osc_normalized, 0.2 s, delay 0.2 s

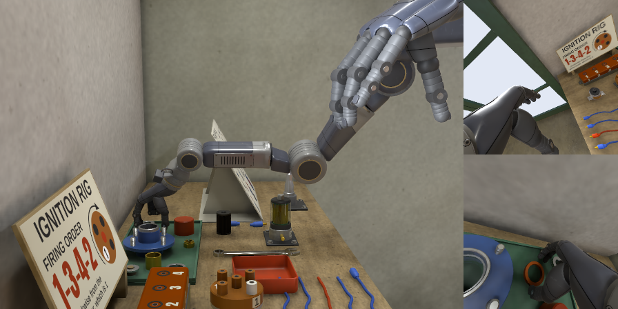R 643 -424 31, 0 -1 -100, 78 -63 0, 58, tips 15 12 125, 23 85 126, 6 84 125, -10 40 65, -22 39 59. L 427 411 411, 0 0 -100, -100 0 0, 96, tips 15 12 123, 21 -106 124, 4 -106 125, -13 -107 122, -28 -104 102. Base. Camera 702 902 461, -20 -96 -17, -98 21 0

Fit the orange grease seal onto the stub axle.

[0.000, 0.000, -0.014, 0.000, 0.000, 0.000, -0.33, -0.003, -0.047, 0.001, -0.002, 0.018, 0.000, 0.000, 0.024, 0.007, 0.000, -0.002, 0.006, -0.001, 0.000, 0.007, -0.002, 0.002, 0.000, 0.000, 0.000, 0.000, -1.00, 0.000, 0.000, 0.000, 0.000, 0.000, 0.000, 0.000, 0.000, 0.000, 0.000, 0.000, 0.000, 0.000, 0.000, 0.000, 0.000, 0.000, 0.000]
